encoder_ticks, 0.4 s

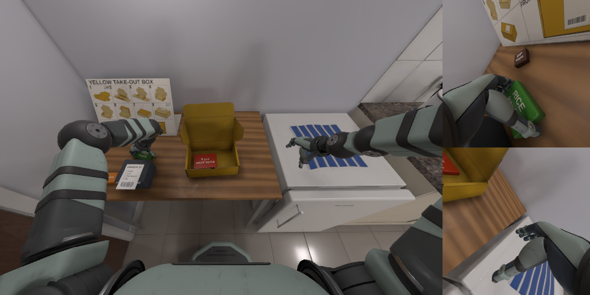R joints 156 18 -16 126 -11 6 -33, 468 -289 158, 0 0 -100, 99 17 0, 81, tips 13 -11 103, 18 88 105, 4 90 106, -11 90 103. L joints 104 21 29 67 61 -1 32, 575 394 14, -1 0 -100, -27 -96 0, 81, tips 13 14 101, 18 -91 103, 3 -84 105, -11 -83 102. Torso joints 757. Base. Head 0 52. Camera 131 0 634, 62 0 -79, 0 -100 0
3821,2256,1870,3482,1927,2115,1677,81,13,-11,103,18,88,105,4,90,106,-11,90,103,3227,2289,2374,2812,2745,2042,2409,81,13,14,101,18,-91,103,3,-84,105,-11,-83,102,757,0,0,2048,2048,2635

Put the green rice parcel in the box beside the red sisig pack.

3820,2255,1871,3481,1928,2115,1678,80,13,-11,103,17,89,103,4,90,106,-11,90,103,3226,2288,2373,2810,2744,2041,2408,71,13,0,106,18,-85,105,3,-81,106,-11,-81,103,757,0,0,2048,2047,2633
